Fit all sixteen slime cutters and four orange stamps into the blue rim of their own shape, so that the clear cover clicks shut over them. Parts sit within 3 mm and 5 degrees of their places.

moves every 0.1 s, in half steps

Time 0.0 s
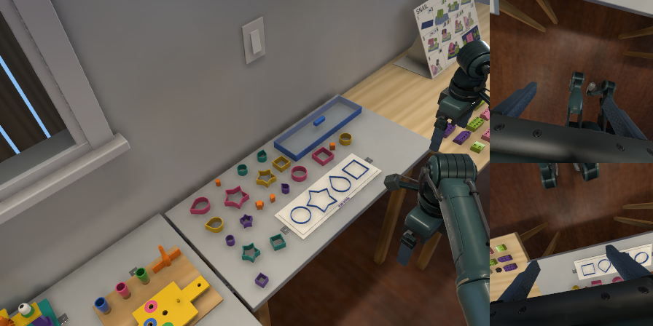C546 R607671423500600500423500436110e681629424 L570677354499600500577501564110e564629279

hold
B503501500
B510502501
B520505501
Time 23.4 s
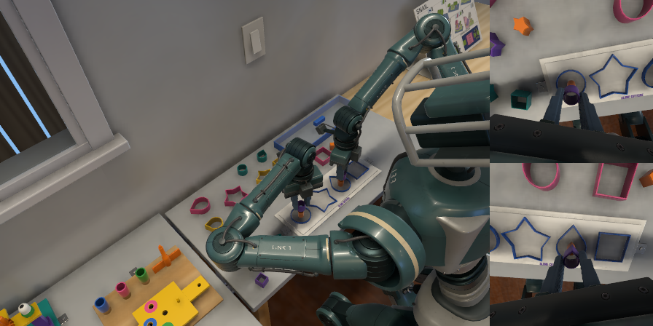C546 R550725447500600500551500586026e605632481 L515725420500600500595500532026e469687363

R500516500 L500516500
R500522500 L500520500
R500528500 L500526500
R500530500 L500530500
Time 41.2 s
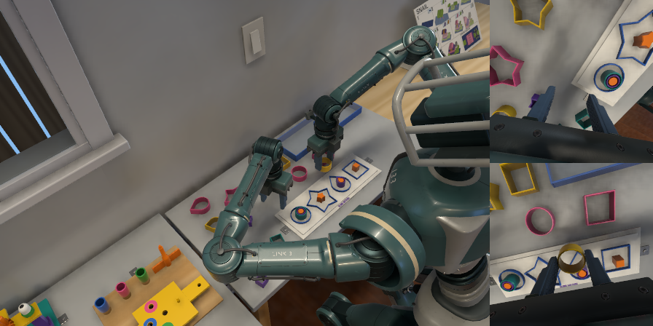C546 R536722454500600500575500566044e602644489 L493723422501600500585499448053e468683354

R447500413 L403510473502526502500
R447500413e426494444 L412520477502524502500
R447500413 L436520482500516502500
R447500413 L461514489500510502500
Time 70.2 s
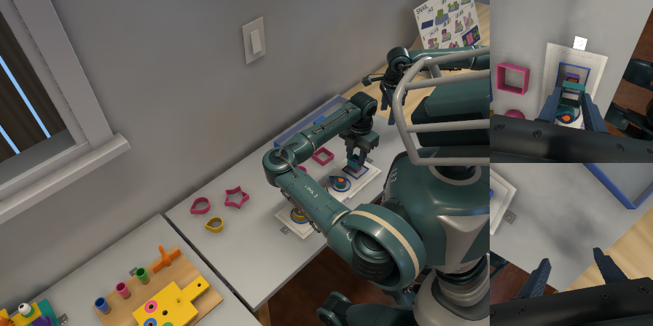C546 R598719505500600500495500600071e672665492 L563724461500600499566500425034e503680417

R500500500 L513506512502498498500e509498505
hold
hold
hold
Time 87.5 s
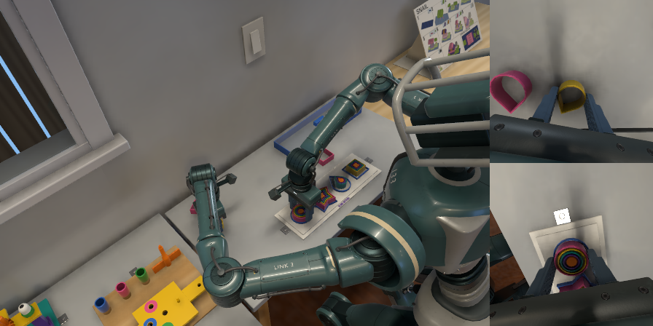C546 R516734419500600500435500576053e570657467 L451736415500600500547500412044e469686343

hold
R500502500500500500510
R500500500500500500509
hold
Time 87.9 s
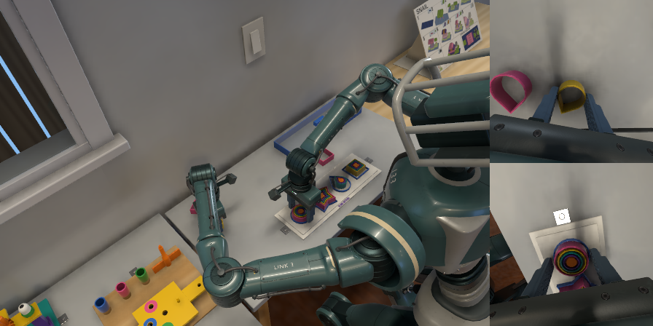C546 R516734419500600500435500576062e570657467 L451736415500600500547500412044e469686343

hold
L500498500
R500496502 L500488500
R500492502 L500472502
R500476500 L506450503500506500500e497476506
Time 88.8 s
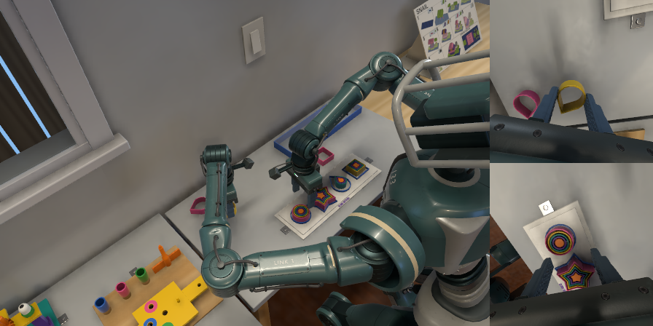C546 R519724428500600500455500589067e576651471 L466722420499600500530500405044e469681346

R539494590500568500500e558470550 L609498534500530498500
R538500594500570498500 L609500534500532498500
R538500594500572498500 L609500534500532498500
R538502594500572500500 L607500534500530498500
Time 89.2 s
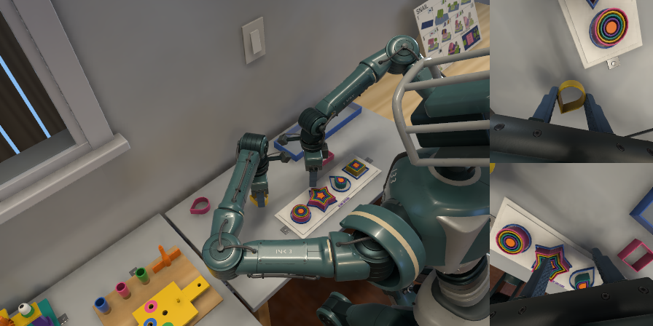C546 R528723448500600500508500600067e589646482 L489722428500600500506500400044e468682355

R538500594500570500500 L607500534500530500500
R540500594500570498500 L607500534500530500500
R539504592502570498500 L607500534500530498500e518494581
R535512587502566500500 L607500534500530498500e523490586
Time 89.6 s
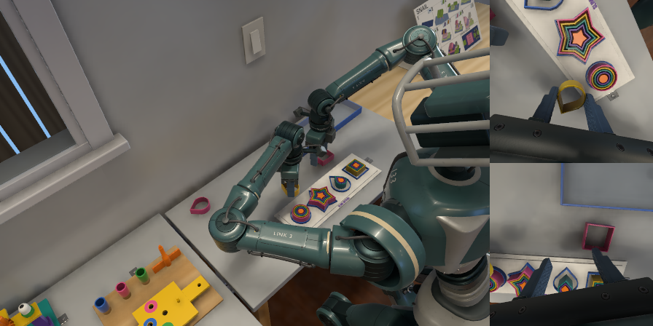C546 R536724469500600500558500582067e603644489 L513722435500600500483500401044e471681372

R531518575500558500500e538498515 L607498534500530500500
R523518555500544498500 L607500534500530500500
R514512534502528500500 L606500536500530498500
R506508515502512500500 L601504533500530498500
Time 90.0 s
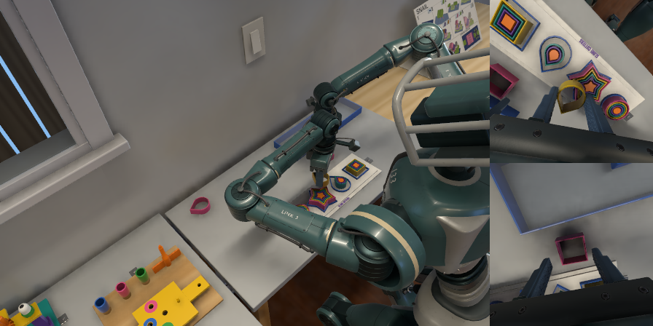C546 R540728480500600500579500561067e609644492 L536723443500600499461499408044e480680392

L593508530502528498500
L570512521502520498500
L543512514500512500500
L517506506500506500500
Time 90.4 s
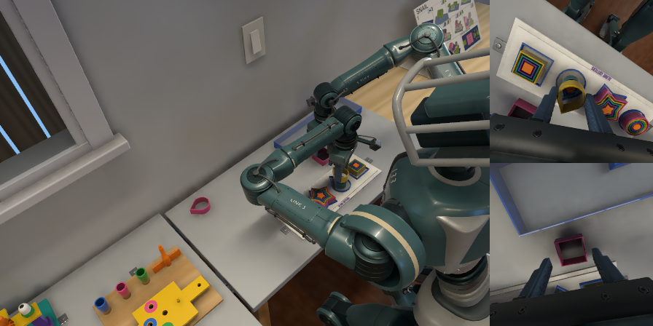C546 R540728480500600500579500561067e609644492 L549725448500600500449500414044e489681405

hold
L500500500
hold
R500502500
R500510500 L498504498500502500500
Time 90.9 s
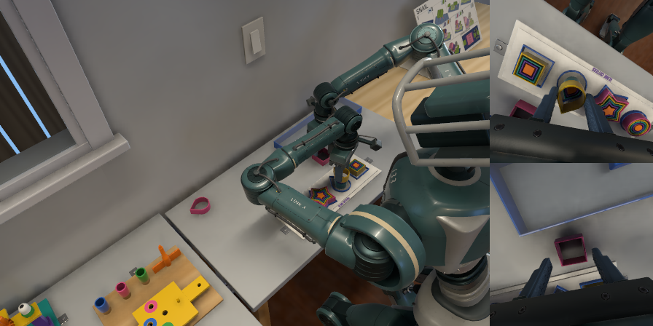C546 R540728480500600500579500561067e609644492 L550725448500600500449500414044e489681405

R500522500 L498510498
R500532500 L500516500500502500500
R502534500 L500520500
R502526500 L500526500
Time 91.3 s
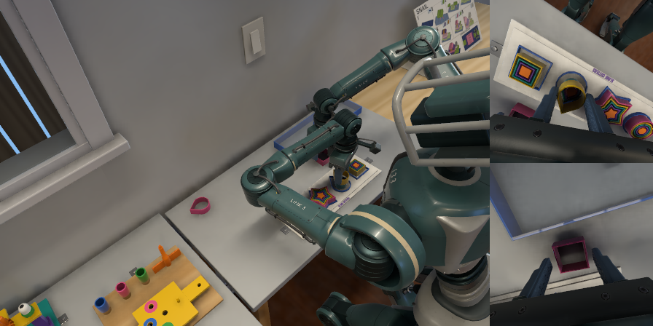C546 R540734480500600500579500561067e607647493 L549728448500600500447500415044e489683405

R500516498500500500483 L500530500
R500508498 L500526500
R500504500 L500518500
hold
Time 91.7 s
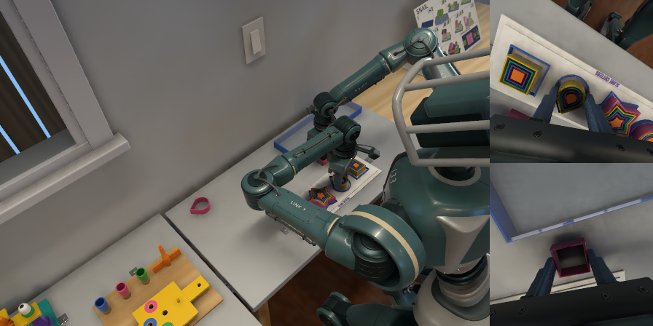C546 R540736480500600500579500561053e607648493 L549734448500600500447500415044e489686404

L500502500
R500500502500500500496
hold
L500502500500500500510
hold
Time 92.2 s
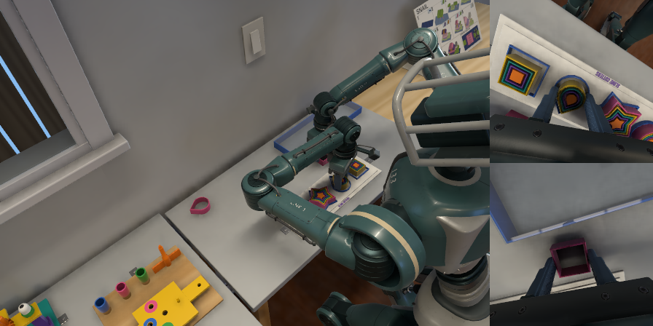C546 R540736480500600500579500561053e607648493 L549734447500600500447500415049e489686404

L500500500
hold
hold
L500496500
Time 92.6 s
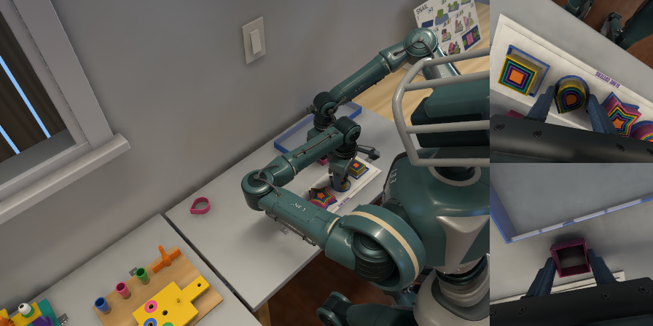C546 R540736480500600500579500561053e607648493 L549734447500600500447500415054e489686404

L500490500
L498472500
L492456499500498500500
R500492500 L460456497500488500500
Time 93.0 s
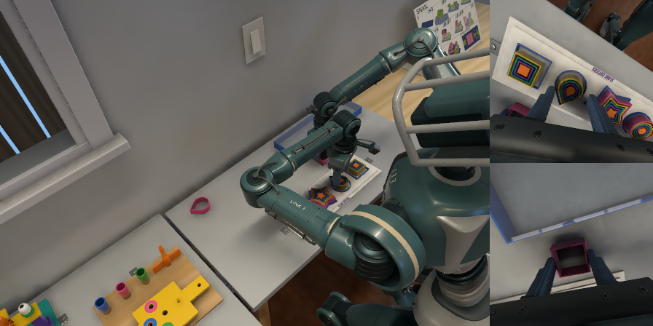C546 R540736480500600500579500561053e607648493 L548727447500600500449500414054e488683404

R500480500 L424466492500476500514
R498462498 L399480489500470500500
R505448495 L391494488500468500500e451494427
R525446481500498500500 L388500490500466500500e457496426
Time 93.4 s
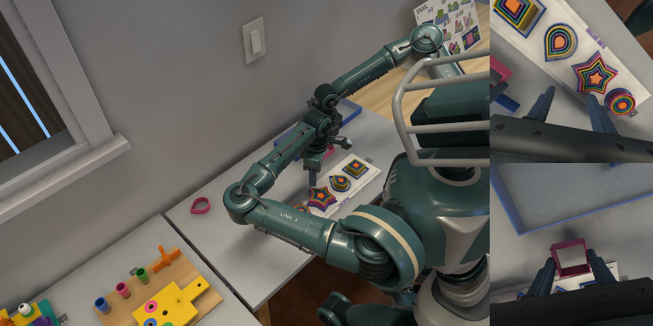C546 R541727479500600500579500562053e609645492 L526723445500600500470500405054e479681391

R549456462498496500500 L388502490500468500500e465500429
R565474450500494500500 L389502488500468502500
R572494445500494498500 L389500488498468502500
R569506446498496498500 L389500488498468500500
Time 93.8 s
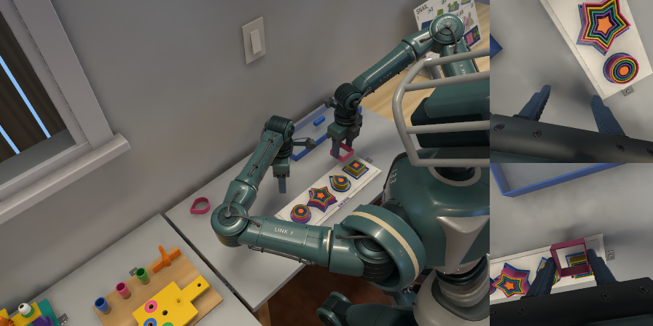C546 R556723468500600501576500565053e620639492 L501723442501600500494500400068e472681376

R560512453498496500500e533486496 L388502490500468500500
R544512467 L388502490500468502500
R527508479 L389500488500468502500
R511506491 L389500488500468502500
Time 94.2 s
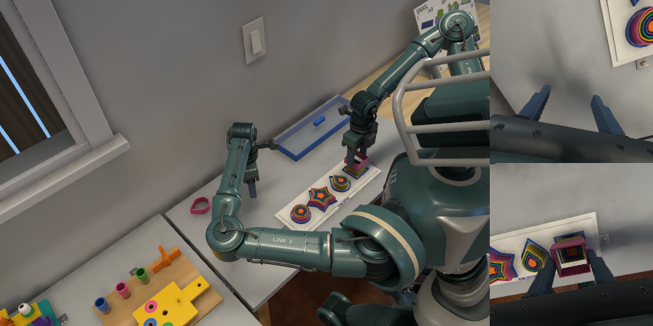C546 R564725462500600500575500566053e625637491 L476723439501600500519500402068e470682366

L388500490500468502500
R500500500 L388500490500468502500e497492492
L388502490500468502500e500492498
L395510489500468502500e501498506
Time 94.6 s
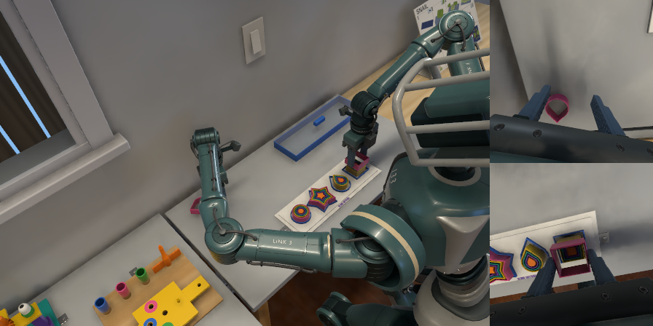C546 R564725462500600500575500566053e625637491 L452724436501600500543499410068e469681364

L406520492500472502500e502502512
L430520495502480502500
L458514497502488502500
L482508500500494502500
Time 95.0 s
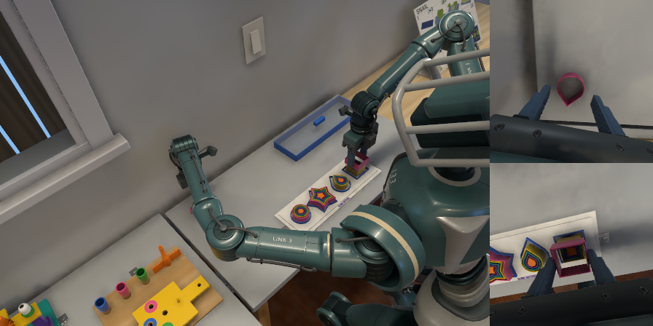C546 R564725462500600500575500566053e625637491 L439727435500600500555500416068e470681367

hold
L500500502500500500500
hold
L500500500
L502502500
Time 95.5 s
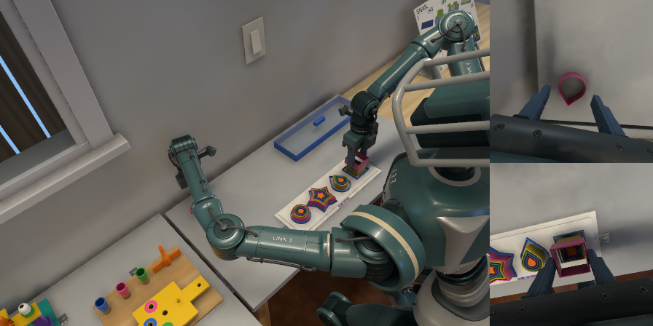C546 R564725462500600500575500566053e625637491 L438727435500600500555500416068e470681367

R500504500 L502512500
R500510502 L502522500
R500516502 L502530500
R500520500 L502532500
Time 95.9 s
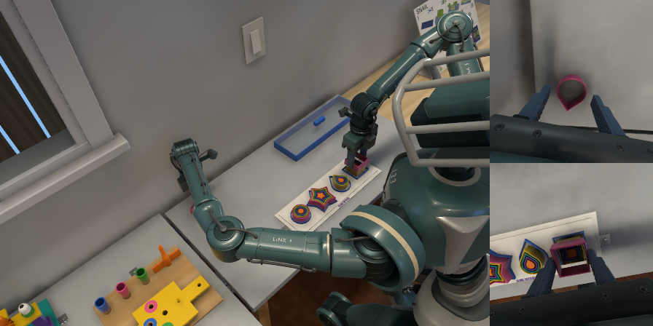C546 R564727462500600500575500566053e624638492 L439732435500600500555500416068e470683367

R500526498 L500526500
R500530500 L500516500500498500482
R500526500 L500508500
R500518500
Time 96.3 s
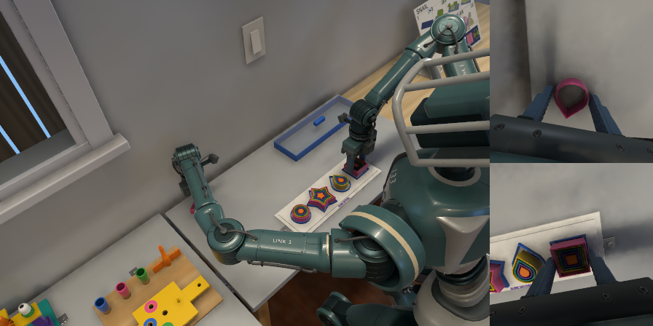C546 R564733462500600500575500566053e622640493 L439736435500600500556500417056e470685367

R500508500
hold
hold
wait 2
R500500500500500500510 L500488500
